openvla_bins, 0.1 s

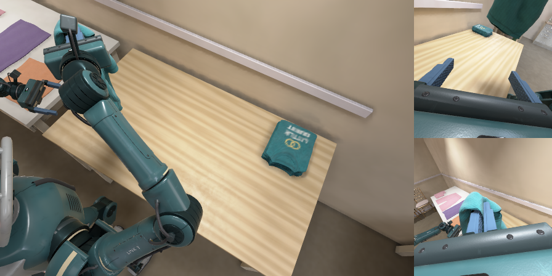R -296 -233 525, -39 -74 55, 92 -34 20, 5. L -584 -150 922, 96 20 22, -8 88 -47, 110. Base. Camera 1844, 3 -46 -89

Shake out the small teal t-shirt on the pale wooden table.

125 121 117 131 128 132 16 128 128 128 128 128 128 255 128 128 128
